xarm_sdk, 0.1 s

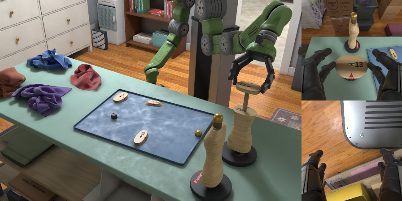R 179 -182 447, 0 0 -100, 0 100 0, 126, tips 18 -74 147, 18 74 147, -18 74 147, -18 -74 147. L 344 724 1088, 65 28 -70, 40 -92 0, 93, tips 18 55 146, 18 -54 146, -18 -47 147, -18 47 147. Base. Camera 1110 1413 1627, -43 -74 -52, -86 51 -1
right.set_servo_cartesian([178.8, -182.1, 447.2, -179.9, -0.1, 180.0])
right.set_gripper_position(850)
right.move_thumb(18.4, -73.9, 146.7)
right.move_index(18.4, 73.7, 146.7)
right.move_middle(-18.4, 73.7, 146.7)
right.move_ring(-18.4, -73.7, 146.7)
left.set_servo_cartesian([343.9, 724.1, 1088.1, 179.9, -45.2, 23.6])
left.set_gripper_position(625)
left.move_thumb(18.4, 54.7, 146.5)
left.move_index(18.4, -54.0, 146.5)
left.move_middle(-18.4, -46.9, 147.4)
left.move_ring(-18.4, 47.3, 147.4)
base.move(0.0, 0.0, 0.0)

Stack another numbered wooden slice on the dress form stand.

right.set_servo_cartesian([178.9, -182.2, 447.2, -180.0, -0.1, 180.0])
right.move_thumb(18.4, -73.8, 146.7)
right.move_ring(-18.4, -73.6, 146.7)
left.set_servo_cartesian([343.5, 723.1, 1086.2, 179.9, -45.2, 23.6])
left.set_gripper_position(627)
left.move_thumb(18.4, 55.0, 146.2)
left.move_index(18.4, -54.3, 146.5)
left.move_middle(-18.4, -36.7, 147.3)
left.move_ring(-18.4, 37.2, 147.4)
base.move(0.0, 0.1, 0.0)
